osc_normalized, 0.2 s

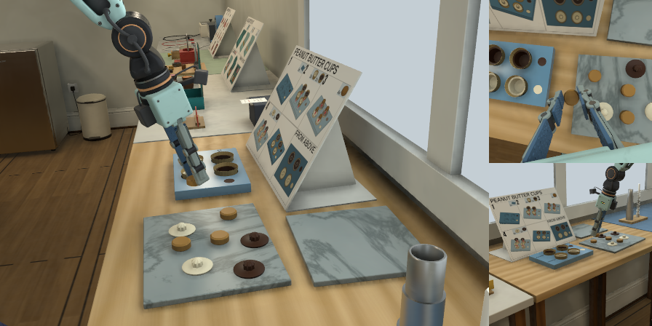R 477 -14 93, 31 1 -95, 3 -100 0, 31. Camera 149 -833 436, 44 82 -36, 87 -49 -5

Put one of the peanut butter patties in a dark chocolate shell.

[0.164, 0.207, 0.045, 0.002, -0.005, 0.061, 0.59]
